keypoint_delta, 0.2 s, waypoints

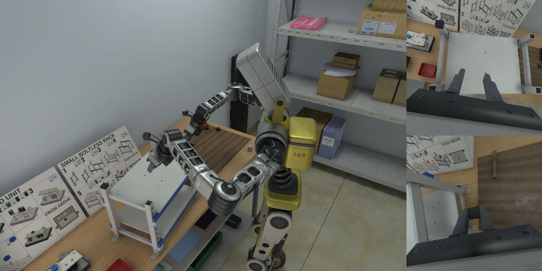R -125 911 1305, -48 87 -6, 37 26 89, 25. L -219 760 931, -45 84 31, 57 0 82, 43. Base. Camera 1943, -2 55 83, 100 3 0

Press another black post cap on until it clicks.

R515464464510508521493495480 L500500500 B500500500
